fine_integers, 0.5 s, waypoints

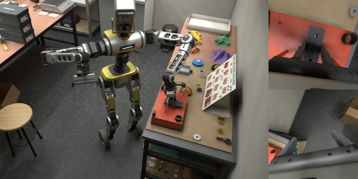R 441 -400 353, 55 -15 -82, -26 -97 0, 110. L 493 170 115, 22 22 -95, 72 -70 0, 47. Base. Camera 1344 -606 1232, -65 35 -67, 45 89 3
44123,-39974,35315,29006,-3761,9124,11000,49320,16994,11532,-27525,-11643,-4355,4723,0,0,0

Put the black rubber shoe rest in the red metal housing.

44115,-39968,35323,29004,-3758,9126,11000,49226,16993,10670,-27525,-11642,-4354,3725,1,3,-2
